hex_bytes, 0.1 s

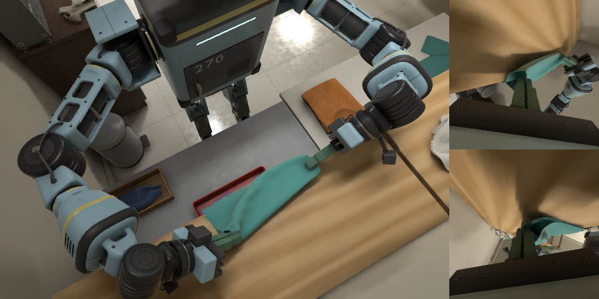R -16 623 45, 72 62 31, -67 50 55, 2. L 168 620 213, -71 60 -37, -46 -79 -40, 2. Base. Camera 1045, -5 93 37, 100 6 0

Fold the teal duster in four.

806804807800800800F907FD7EE80F82080F803F9A800800800
